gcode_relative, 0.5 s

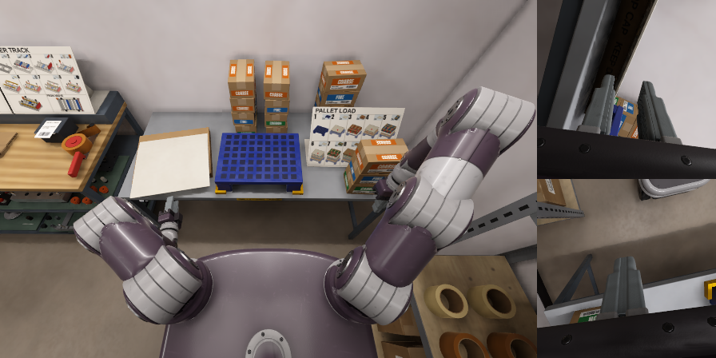R 333 -384 232, -16 12 -98, 3 99 12, 0. L 439 425 62, 97 18 -16, 12 23 97, 28. Base. Head 0 58. Camera 11 0 941, 53 0 -85, 0 -100 0

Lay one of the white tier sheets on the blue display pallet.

T1 G91 G1 X0.8 Y0.5 Z-1.4
T2 G91 G1 X1.3 Y10.5 Z-5.9 A11.4 B-6.1 C-1.4 S27.9
